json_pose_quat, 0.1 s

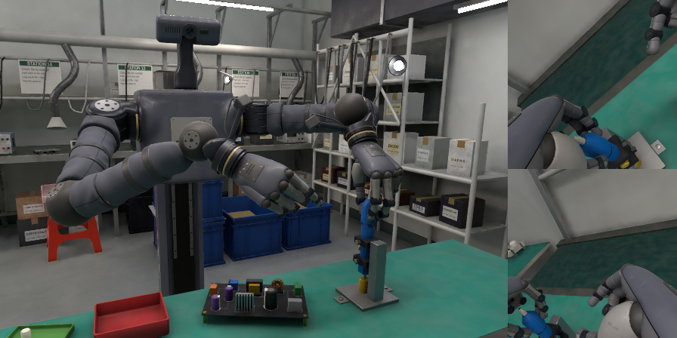R 622 84 220, 0 83 -56, 100 -1 0, 18, tips 15 24 125, 15 70 125, 6 44 74, -10 40 66, -22 39 59. L 618 225 177, 0 0 -100, -99 10 0, 21, tips 15 -29 124, 24 -65 126, 6 -64 125, -10 -40 59, -21 -40 53. Base. Camera 1148 -252 381, -90 39 -18, 40 92 0
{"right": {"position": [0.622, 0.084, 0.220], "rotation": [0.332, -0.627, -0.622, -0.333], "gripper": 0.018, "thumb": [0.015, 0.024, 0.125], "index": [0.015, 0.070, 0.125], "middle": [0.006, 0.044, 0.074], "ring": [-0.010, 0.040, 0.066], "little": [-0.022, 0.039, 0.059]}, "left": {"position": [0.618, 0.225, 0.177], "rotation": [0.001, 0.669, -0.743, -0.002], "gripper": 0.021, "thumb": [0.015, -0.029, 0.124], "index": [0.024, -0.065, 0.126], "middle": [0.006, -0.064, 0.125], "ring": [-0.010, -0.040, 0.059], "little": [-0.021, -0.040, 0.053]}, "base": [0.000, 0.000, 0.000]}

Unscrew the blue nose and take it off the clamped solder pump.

{"right": {"thumb": [0.015, 0.023, 0.125], "index": [0.015, 0.071, 0.125], "middle": [0.006, 0.043, 0.075], "little": [-0.021, 0.039, 0.060]}, "left": {"position": [0.620, 0.225, 0.179], "rotation": [0.001, 0.819, -0.574, -0.002], "gripper": 0.006, "thumb": [0.017, -0.044, 0.120], "index": [0.023, -0.058, 0.124], "middle": [0.006, -0.058, 0.123], "ring": [-0.010, -0.041, 0.057], "little": [-0.021, -0.041, 0.052]}}
